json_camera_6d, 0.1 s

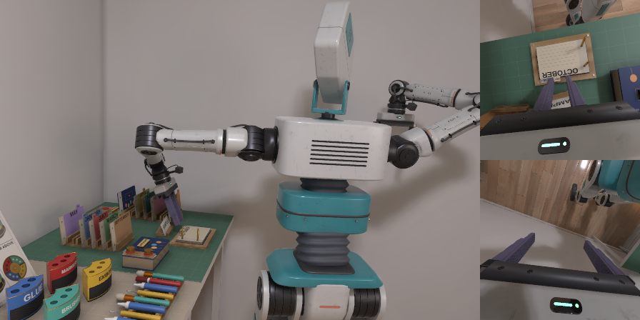R 588 -17 1376, -6 98 17, -100 -5 -8, 128. L -246 242 1407, 33 93 14, -14 20 -97, 31. Base. Camera 561, 6 -98 -17
{"right": {"position": [0.588, -0.017, 1.376], "rotation": [0.069, 0.178, -0.982, -0.996, -0.050, -0.079], "gripper": 0.128}, "left": {"position": [-0.246, 0.242, 1.407], "rotation": [0.935, -0.298, -0.191, -0.136, 0.195, -0.971], "gripper": 0.031}, "base": [0.000, 0.000, 0.000]}

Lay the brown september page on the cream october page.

{"right": {"position": [0.588, -0.017, 1.376], "rotation": [0.069, 0.179, -0.982, -0.996, -0.050, -0.079], "gripper": 0.128}, "left": {"position": [-0.267, 0.235, 1.390], "rotation": [0.973, -0.152, -0.171, -0.140, 0.192, -0.971], "gripper": 0.031}, "base": [0.000, 0.000, 0.000]}
